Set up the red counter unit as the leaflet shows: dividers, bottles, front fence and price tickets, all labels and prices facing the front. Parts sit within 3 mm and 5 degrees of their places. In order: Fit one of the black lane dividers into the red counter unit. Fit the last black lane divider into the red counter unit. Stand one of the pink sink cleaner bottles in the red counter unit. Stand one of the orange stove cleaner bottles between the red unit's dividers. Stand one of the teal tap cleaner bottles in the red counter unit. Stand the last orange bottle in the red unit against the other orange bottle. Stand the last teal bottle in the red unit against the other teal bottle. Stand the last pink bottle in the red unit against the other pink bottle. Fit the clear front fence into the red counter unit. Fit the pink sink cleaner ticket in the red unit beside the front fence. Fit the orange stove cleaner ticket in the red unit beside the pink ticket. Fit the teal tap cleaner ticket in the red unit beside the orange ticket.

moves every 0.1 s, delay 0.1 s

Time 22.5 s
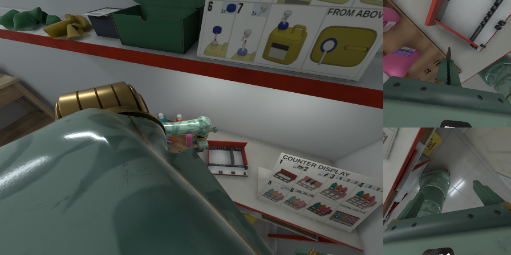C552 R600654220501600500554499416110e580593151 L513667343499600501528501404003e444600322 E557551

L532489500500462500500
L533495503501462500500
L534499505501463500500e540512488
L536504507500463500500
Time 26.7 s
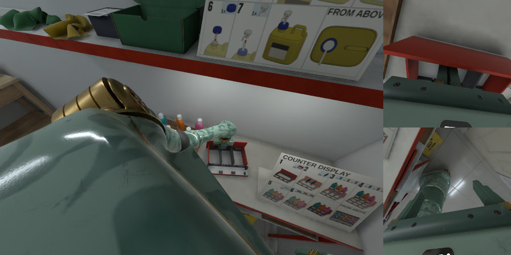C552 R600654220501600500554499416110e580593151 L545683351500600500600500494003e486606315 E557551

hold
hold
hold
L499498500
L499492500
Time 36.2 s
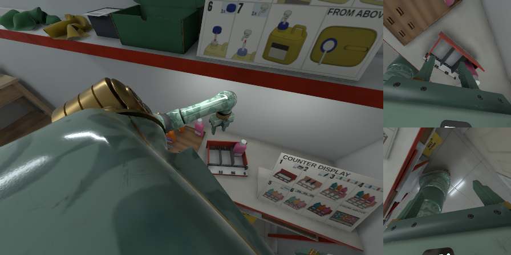C552 R600654220501600500554500416110e580593151 L532640355500600501593500536053e465598331 E557551

L447505512500512500500
L448506512500512501500
L449507513500513501500e460490490
L449507514500513500500e463492486
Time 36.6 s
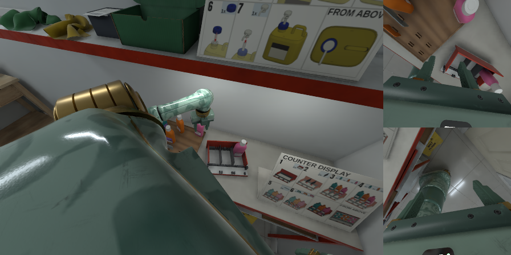C552 R600654220501600500554499416110e580593151 L510642360500600500598500518053e444593331 E557551

L449507514500512501500e466492485
L449507514500511501500e470492485
L449507515500511501500e473493483
L450508515501511501500
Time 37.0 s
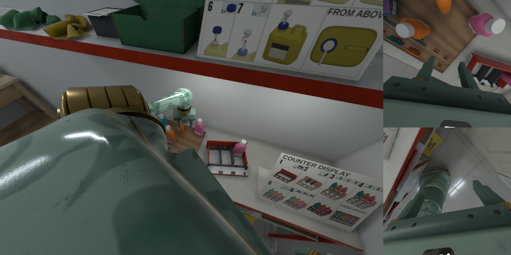C552 R600654220501600500554499416110e580593151 L487645366500600500600500500053e428589324 E557551

L454508514501509500500
L459508512500507500500
L470507509500504501500
L483506505500502501500
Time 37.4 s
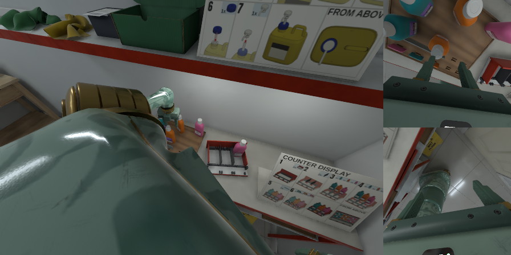C552 R600654220501600500554499416110e580593151 L467648372500600500599500485053e420587317 E557551

L492503502
hold
hold
hold
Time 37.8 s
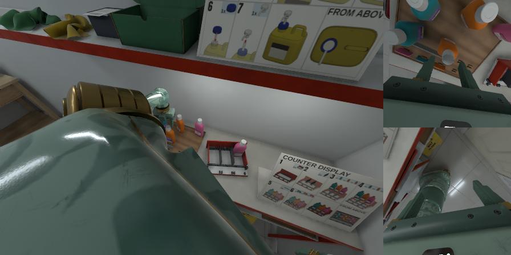C552 R600654220501600500554499416110e580593151 L462650374500600500599500484053e419587316 E557551

hold
L502504500
L502509500501500500500
L501515500
L501518500
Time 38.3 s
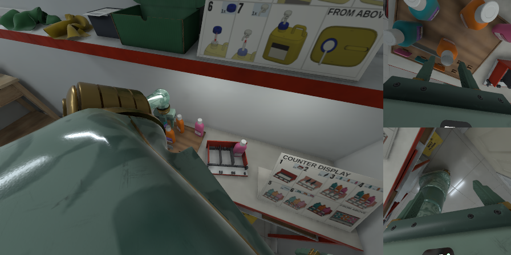C552 R600654220501600500554499416110e580593151 L463652374500600501599501484053e419588316 E557551

L501516500e508510496
L500511500500500500460
L500506500500501500460
L500501499500500500460
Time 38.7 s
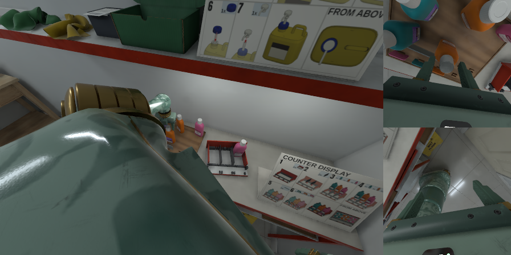C552 R600654220501600500554499416110e580593151 L463658374499600501599501484049e422591314 E557551

L500500499500500500490
L500499500500500500490
L500495500500500500490
L501489500
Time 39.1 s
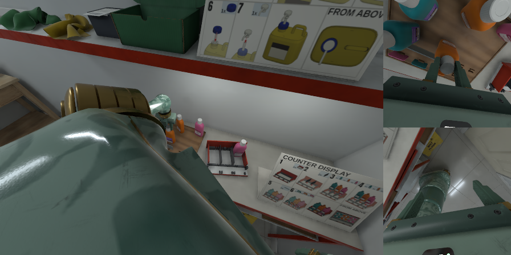C552 R600654220501600500554499416110e580593151 L463659374499600501599501483031e423591314 E557551

L505487496500504500500
L512486492500509500500
L522483487500516500500
L530480481500524500500
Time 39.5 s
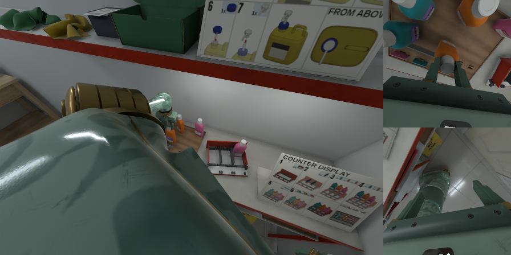C552 R600654220501600500554499416110e580593151 L466654372499600501597501477031e421590315 E557551

L534479478500531500500
L537479476499536499500e505495513
L537481477499538499500e509496515
L536483478499538500500e511496518
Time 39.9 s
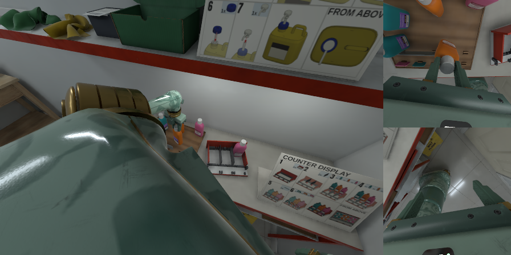C552 R600654220501600500554499416110e580593151 L480645363500600501578501437031e421587320 E557551

L535485479499538500500e514497519
L534487480500539499500e517499518
L535489482500539499500e521502516
L536491484499538500500e527505515
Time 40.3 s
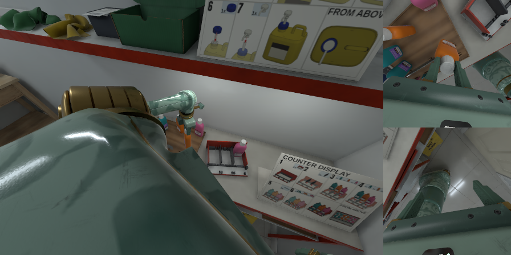C552 R600654220501600500554499416110e580593151 L495639353500600501529501404031e428586328 E557551

L537492488500538500500e531508513
L538493490500538499500e533510510
L539494492499538499500e536511508
L541495494499538499500e540511506
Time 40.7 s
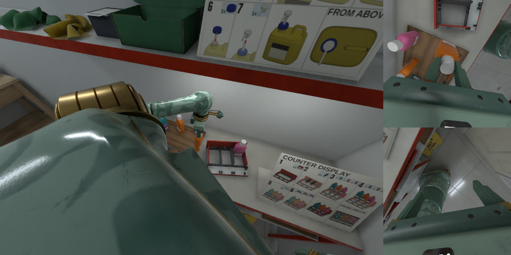C552 R600654220501600500554499416110e580593151 L511636348500600501472501404031e441589333 E557551

L542496496500538499500e542511503
L544496498500538499500e545510500
L547497500500538499500e548509498
L549499501501536499500e550507495
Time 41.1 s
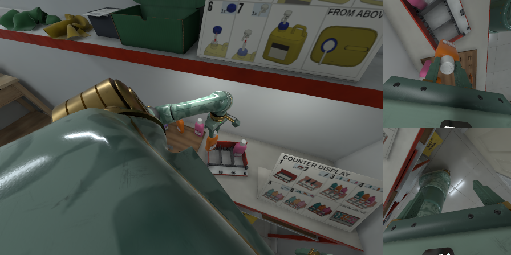C552 R600654220501600500554499416110e580593151 L530635346500600500423499436031e460594335 E557551

L545503501501531499500
L538506501500525499500
L525509501500516499500
L512509501501509499500
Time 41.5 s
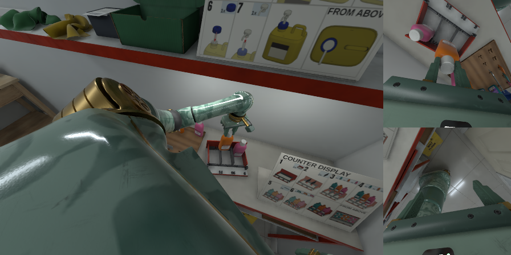C552 R600654220501600500554499416110e580593151 L549636347499600499402499479031e480595333 E557551

L503506501
hold
hold
L499499500500500500500
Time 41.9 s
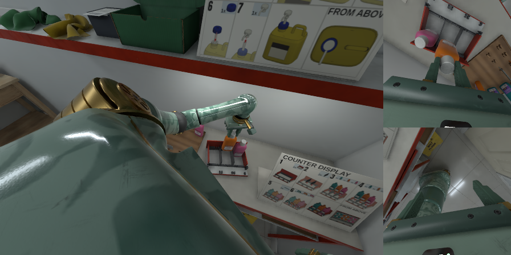C552 R600653220501600500554499416110e580593151 L553639347500600500401500487031e484596331 E557551

L500500500
L501503500
L503508499
L503517499
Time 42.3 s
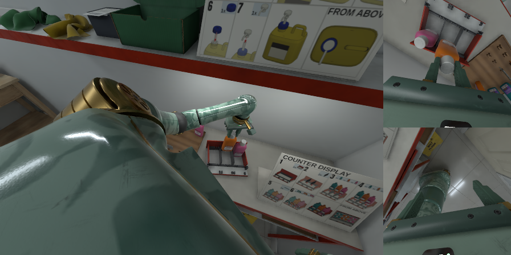C552 R600654220501600500554499416110e580593151 L553641348500600500401500487031e484596331 E557551

L501524500501500500500
L500527500
L500527499
L499520499
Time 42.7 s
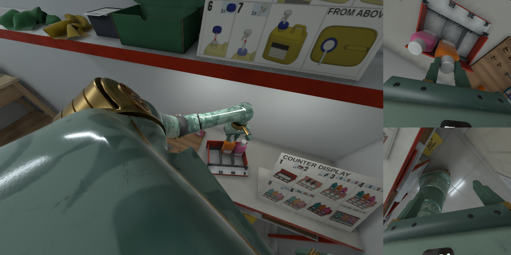C552 R600654220501600500554499416110e580593151 L554652347500600501401500487031e485598328 E557551

L499512500
L500505500
hold
hold
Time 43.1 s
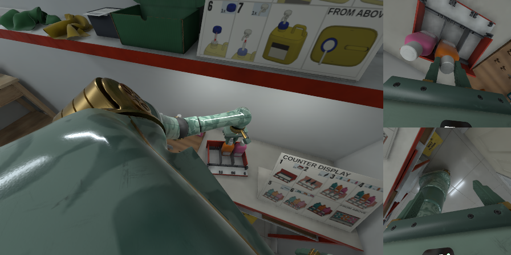C552 R600654220501600500554499416110e580593151 L554657347500600501401500487031e485599327 E557551

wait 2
L499501499
L499502499
L500502499
L500502500500500500510
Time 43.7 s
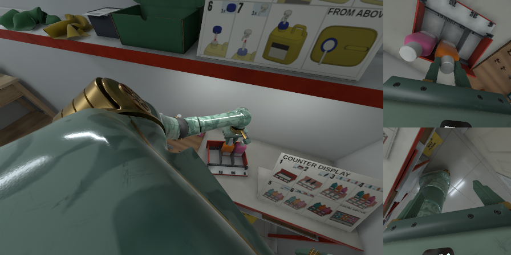C552 R600654220501600500554499416110e580593151 L554657347500600501401500487031e485599327 E557551

L499502500500500500508
hold
hold
L500499499
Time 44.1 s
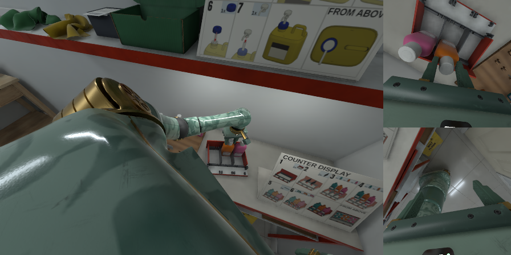C552 R600654220501600500554499416110e580593151 L554658347500600501401500487039e485599326 E557551

L500493499
L500487500
L498481501e499499501
L494479502
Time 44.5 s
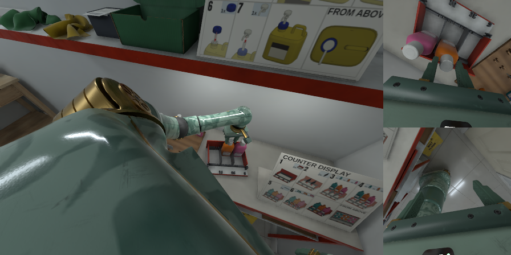C552 R600654220501600500554499416110e580593151 L554654347500600501401500487039e484599327 E557551

L483480506
L470483510
L459487514
L452490516499499500500
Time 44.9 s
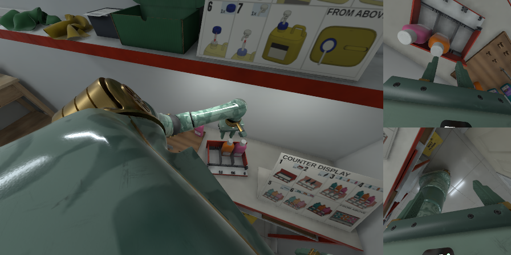C552 R600654220501600500554500416110e580593151 L545646350500600502401500487039e477598330 E557551

L450492516499497500500
L450494516499495501513e454490506
L449496516499492501500e455489502
L448498516500490501500e454486500
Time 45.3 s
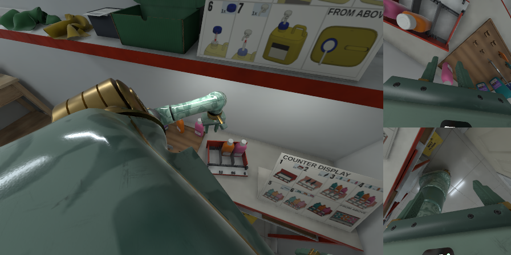C552 R600654220501600500554499416110e580593151 L523642357500600501402500482052e457594334 E557551

L448500516500490500500e455484498
L449501515500489500500e458484494
L449503514500488501500e462485491
L449505514499488501500e466488487
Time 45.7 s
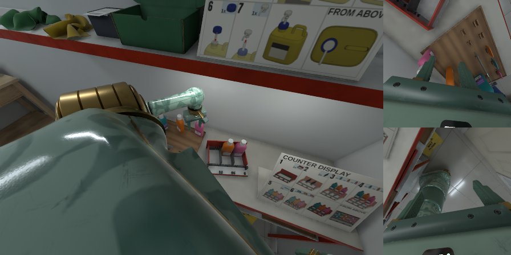C552 R600654220501600500554499416110e580593151 L498643365500600501407501464052e433586331 E557551

L449507514499487501500e469492483
L449507514500487501500e473494481
L448507514500487501500e477496480
L449507514500487501500
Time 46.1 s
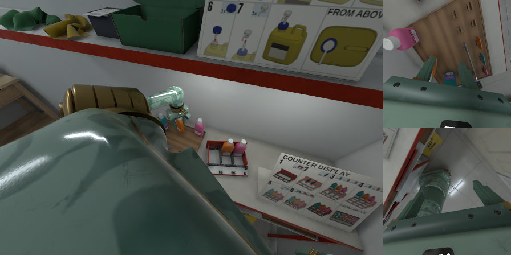C552 R600654220501600500554499416110e580593151 L478645370500600500414500448052e423584325 E557551

L450507514500488501500
L450507515500488501500
L450506515500489501500
L450505515500490500500e493501489
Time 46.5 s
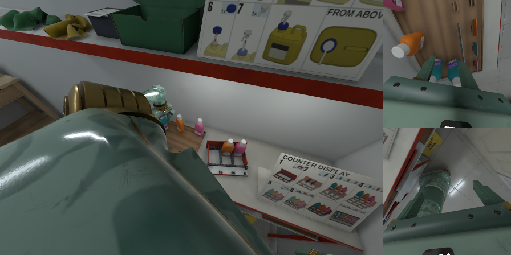C552 R600654220501600500554499416110e580593151 L456648377500600500425500433052e416582318 E557551

L453504514500491500500
L459503513500493501500
L470502510501496501500
L482502506501498501500
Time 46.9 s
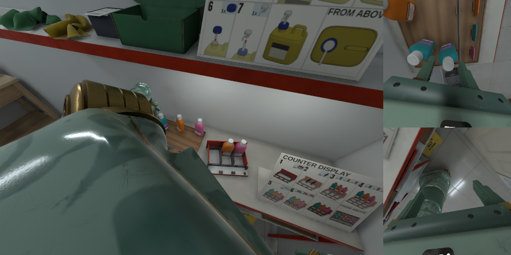C552 R600654220501600500554499416110e580593151 L437649383500600499434500425052e414582316 E557551

L492501502500499501500
hold
hold
hold
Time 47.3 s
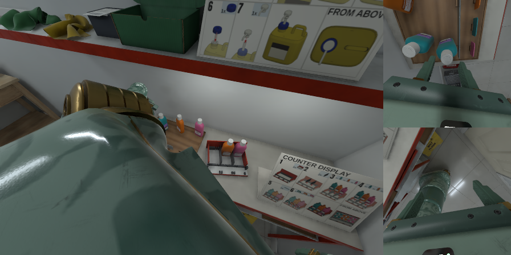C552 R600654220501600500554499416110e580593151 L433650384500600500435500424052e413581316 E557551

L500504500501500500500
L501509500
L501515500
L501518500501500500500
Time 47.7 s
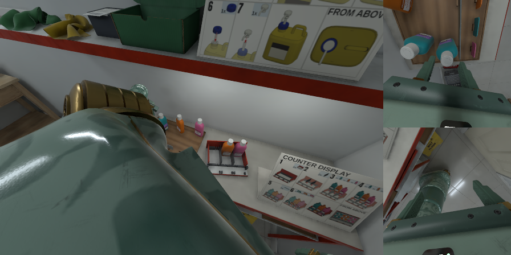C552 R600654220501600500554499416110e580593151 L434652384500600501435500424052e414582315 E557551

L500516500
L500511500500500499460
L500506500500500500460
L500502499500500500460
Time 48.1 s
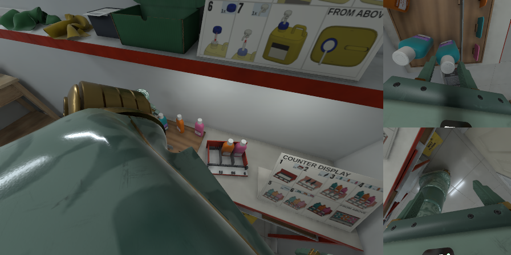C552 R600654220501600500554499416110e580593151 L434659384500600501435501424034e417585315 E557551

L500500500500500500490
L500499500500500500490
L500493500500500500490
L501486500500499500500
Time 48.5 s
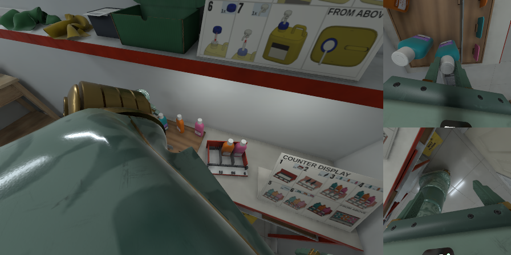C552 R600654220501600500554499416110e580593151 L434659384500600501435501424032e417585315 E557551

L508477497500496500500
L517471492500492500500e492494496
L530472487500487500500
L541478482500483500500
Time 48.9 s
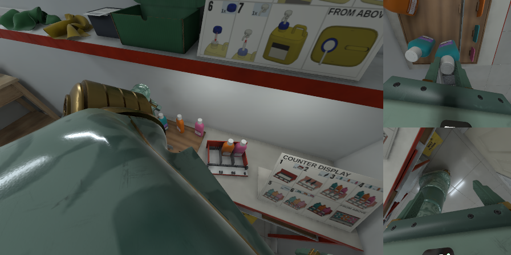C552 R600653220501600500554499416110e580593151 L439648382500600501442501418032e414582314 E557551

L546484479500480500500
L548488477500477499500
L547491475499475499500
L547492474499475499500e508502509
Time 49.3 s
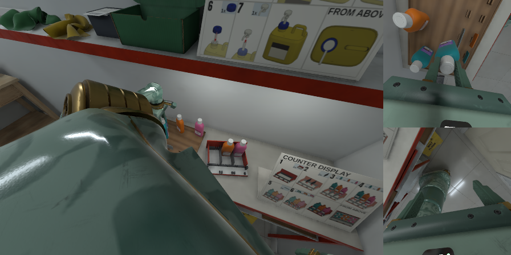C552 R600653220501600500554499416110e580593151 L459642373499600502471502404032e413581315 E557551

L547493472500474499500
L546494471500472499500
L546495471499472499500
L547495473499472499500e520505520
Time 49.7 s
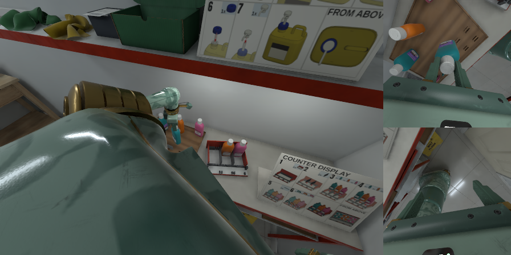C552 R600654220501600500554499416110e580593151 L479640361499600502511502401032e417581320 E557551

L548495476500473499500e527509520
L550495479500473499500e533510521
L553495483500474499500e541513520
L554496488499475499500e547517516
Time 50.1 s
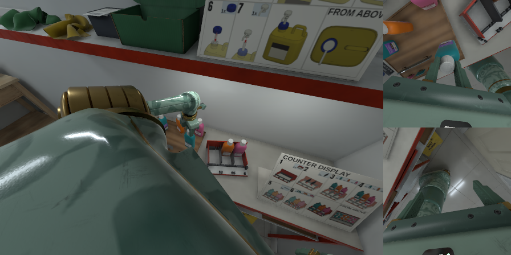C552 R600654220501600500554499416110e580593151 L500639351499600502550502413032e428584329 E557551

L554497493499477499500e550518511
L553497496500479499500e551516507
L550497498501483499500e549513503
L544499500500486499500
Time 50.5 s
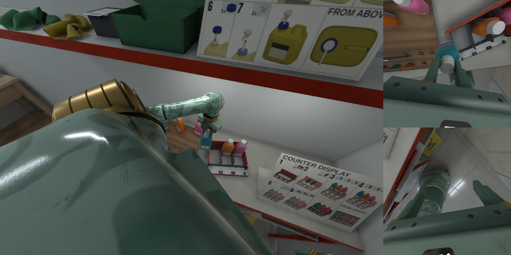C552 R600654220501600500554499416110e580593151 L523638348499600501576502435032e450592334 E557551

L531501501500491499500
L518502501500495499500
L508502500
hold
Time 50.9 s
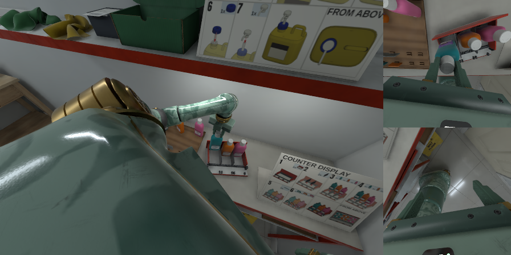C552 R600654220501600500554499416110e580593151 L534639348499600501583501445032e464595334 E557551

hold
hold
hold
L501503499
L502508499501499501500
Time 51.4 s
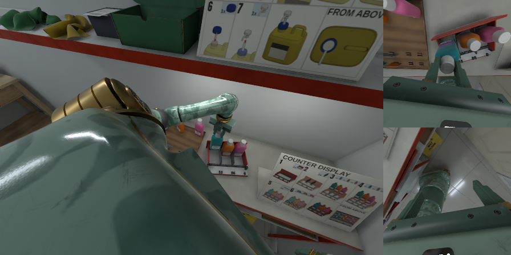C552 R600654220501600500554499416110e580593151 L535639349500600501583501445032e465595334 E557551

L502517499
L501524500
L500527499
L499526499
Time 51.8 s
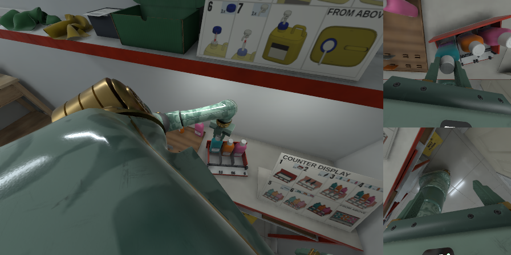C552 R600654220501600500554499416110e580593151 L536648348499600502584502446032e466598331 E557551

L499520499
L500512500
L500505500
hold
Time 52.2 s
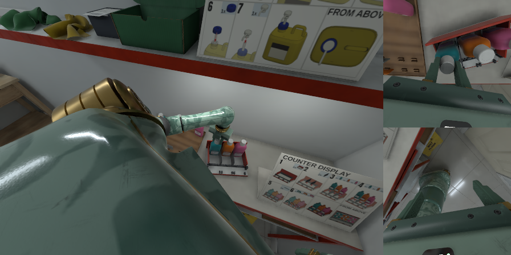C552 R600654220501600500554499416110e580593151 L536656348499600502584502445032e466600328 E557551

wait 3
L500499500
L501500500
L501501500
L500503499500500500510
